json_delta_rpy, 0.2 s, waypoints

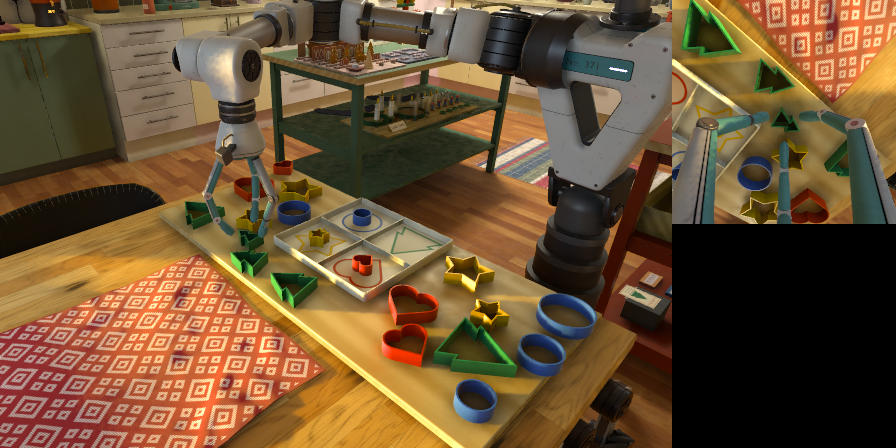R 618 -313 56, 0 0 -100, 28 -96 0, 53, tips 0 -33 199, 29 16 199, -28 17 199. Base. Camera 946 400 503, -52 -70 -50, -81 59 1

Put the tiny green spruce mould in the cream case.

{"arm": {"position": {"x": 0.5, "y": -0.1, "z": -19.4}, "grip": 0.25, "thumb": {"thumb_x": 0.0, "thumb_y": 5.0, "thumb_z": 0.0}, "index": {"index_x": -4.0, "index_y": -2.0, "index_z": 0.0}, "middle": {"middle_x": 4.0, "middle_y": -2.0, "middle_z": 0.0}}}
